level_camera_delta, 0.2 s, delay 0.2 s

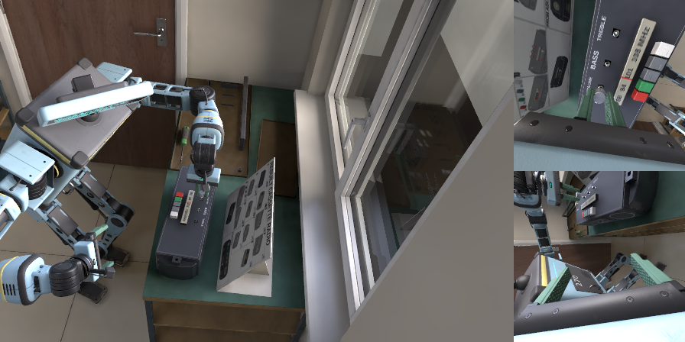R -301 1229 731, 26 52 81, 17 80 -57, 108. L -31 1306 1027, 0 100 0, -100 0 9, 21. Base. Camera 1461, 10 75 66, 99 -13 0

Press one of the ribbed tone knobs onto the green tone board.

L499509499501500499492 B500500500
